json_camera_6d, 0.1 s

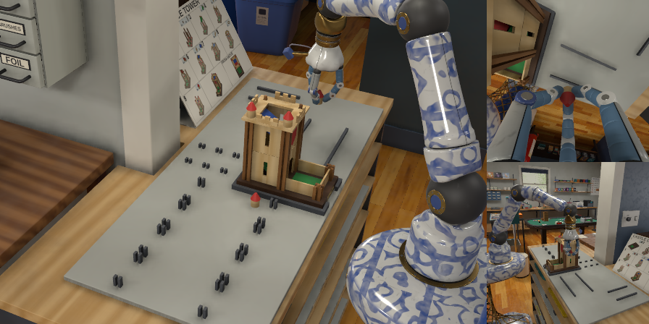R 190 -164 1672, -6 81 59, 51 -48 71, 14, tips 0 -16 146, 13 8 146, -12 7 145. Base. Camera 991, 4 -82 -57
{"arm": {"position": [0.190, -0.164, 1.672], "rotation": [-0.859, -0.344, 0.380, 0.508, -0.481, 0.714], "gripper": 0.014, "thumb": [0.000, -0.016, 0.146], "index": [0.013, 0.008, 0.146], "middle": [-0.012, 0.007, 0.145]}, "base": [0.000, 0.000, 0.000]}

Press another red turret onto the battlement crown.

{"arm": {"position": [0.174, -0.182, 1.619], "rotation": [-0.710, -0.452, 0.540, 0.701, -0.384, 0.601], "gripper": 0.015, "thumb": [0.000, 0.009, 0.131], "index": [-0.017, -0.010, 0.122], "middle": [0.016, -0.009, 0.123]}, "base": [0.000, 0.000, 0.000]}
